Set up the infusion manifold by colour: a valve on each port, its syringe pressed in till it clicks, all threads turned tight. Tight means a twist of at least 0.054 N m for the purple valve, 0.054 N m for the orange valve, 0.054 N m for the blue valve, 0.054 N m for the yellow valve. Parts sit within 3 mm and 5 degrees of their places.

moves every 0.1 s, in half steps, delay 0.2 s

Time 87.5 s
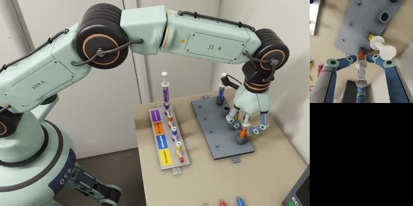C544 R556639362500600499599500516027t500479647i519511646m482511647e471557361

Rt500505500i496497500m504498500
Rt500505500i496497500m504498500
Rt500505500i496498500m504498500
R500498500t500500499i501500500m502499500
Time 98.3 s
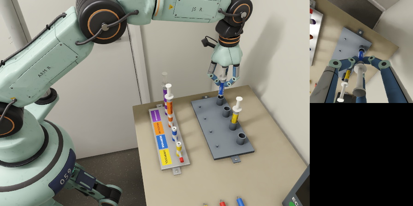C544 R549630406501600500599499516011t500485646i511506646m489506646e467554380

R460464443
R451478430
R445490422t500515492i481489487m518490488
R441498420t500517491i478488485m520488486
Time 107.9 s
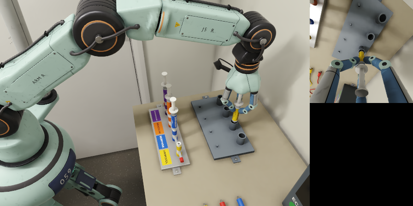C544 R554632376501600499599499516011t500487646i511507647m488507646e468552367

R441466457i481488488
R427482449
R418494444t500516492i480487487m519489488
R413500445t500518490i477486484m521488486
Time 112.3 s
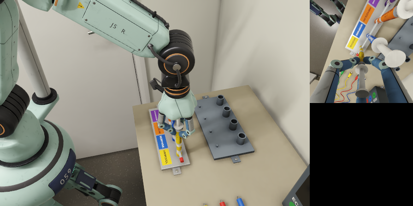C544 R507629354500600501599499516010t500488646i511507646m488507645e433520356

Rt500519490i476486483m523487485
Rt500521488i474485480m525486482
Rt500516491i479488486m519489487
R500496500t500505497i493496496m507496496
R500498500t500499500i501500500m499501500
Rt500497500i503502500m497502500
R498494499t500495500i504502500m496502500
R498480499t500488499i510506499m490506500
R500462500499498502500t500490500m492505501
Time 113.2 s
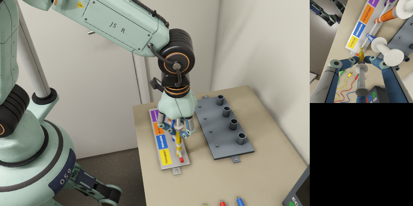C544 R507628354501600501599499516016t500484646i514508647m486508646e433519356

R500434500500484500500i506503500
R498410499500466500500
R489408503500448500500
R477420508500434500500t500494500i505503500m494503500
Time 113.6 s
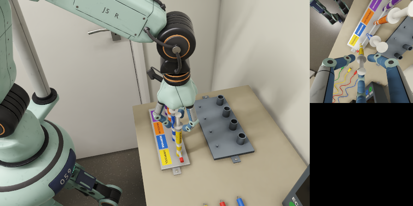C544 R507617354501600501597499524035t500474646i522513646m478513647e429517356

R452438518498422499500t500482500i516509500m484509500
R429454526498418499500t500471500i525515500m475515500
R417470529498420499500t500470500i527516500m473516500
R420482528499428502500
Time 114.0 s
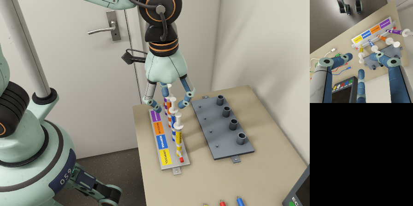C544 R499601357501600500572499570057t500462647i531518647m469518647e417513356

R440492521499456502500
R466498511499484502500
R484500506
R493500502
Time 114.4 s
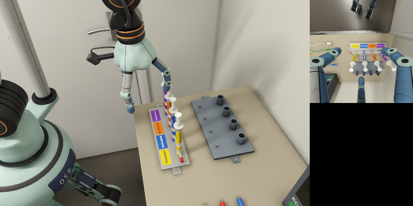C544 R484597362501600500536500593108t500438647i554531647m446531647e401509356

hold
hold
hold
hold
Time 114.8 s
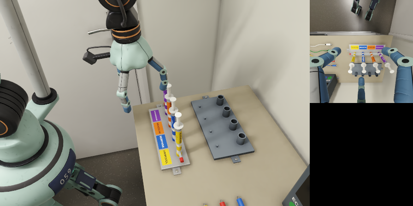C544 R483597362501600500536500593110t500437647i554531647m445532647e399509356

hold
hold
hold
hold
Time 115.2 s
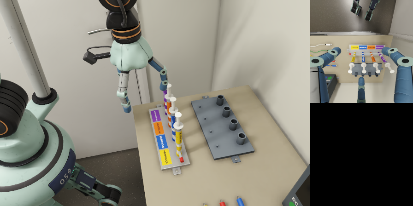C544 R483597362500600500536500593110t500437647i554531647m445532647e399509356

hold
hold
hold
hold
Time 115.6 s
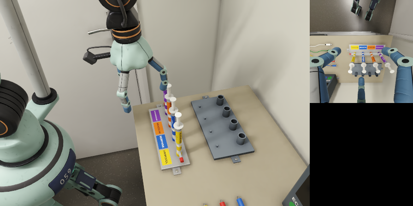C544 R483597362500600500536500593110t500437647i554531647m445532647e399509356

done
